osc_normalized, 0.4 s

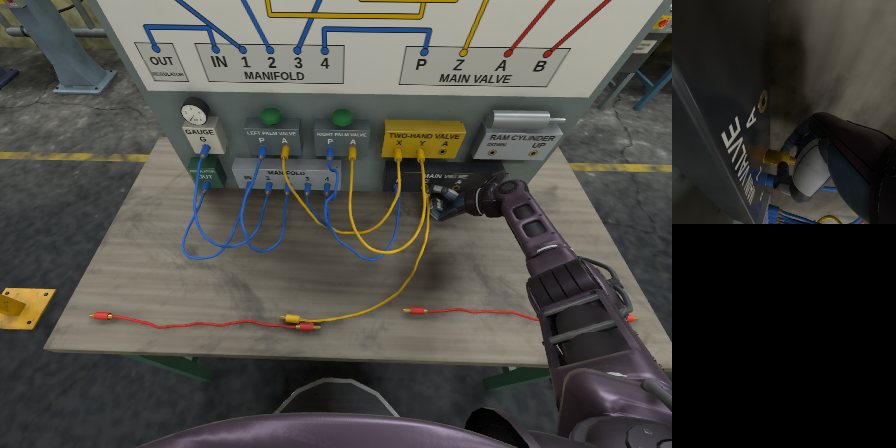R 607 -209 868, 57 82 -3, -12 5 -99, 3, tips 11 27 91, 15 48 94, 5 38 53, -9 36 47, -18 35 43. Base. Head 2 56. Camera 116 0 1445, 56 2 -83, 3 -100 0

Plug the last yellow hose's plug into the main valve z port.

[0.017, 0.001, 0.003, 0.001, 0.027, 0.007, 1.00, 0.000, 0.000, 0.000, 0.000, 0.000, 0.000, 0.000, 0.000, 0.000, 0.000, 0.000, 0.000, 0.000, 0.000, 0.000, 0.000, 0.000, 0.000, 0.000, 0.000]
